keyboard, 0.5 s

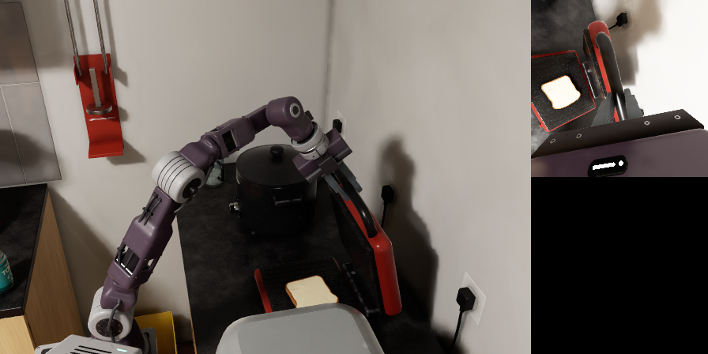R 188 666 1013, 58 81 13, 79 -59 18, 22. Camera 1936, 0 53 85, 100 0 0

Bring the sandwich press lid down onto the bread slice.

> a105 f51 s24 k3 j11 x6
